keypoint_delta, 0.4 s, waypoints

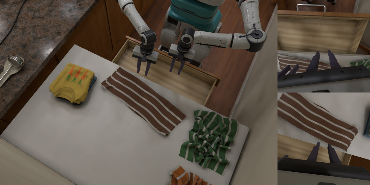R 16 1223 725, -11 98 -15, -94 -5 35, 36. L 201 1225 733, -13 98 -18, 95 6 -32, 36. Base. Camera 2121, 0 90 44, 100 0 0

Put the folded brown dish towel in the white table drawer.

R518514428480495477501501513 L424514522472491470494498508 B501500500
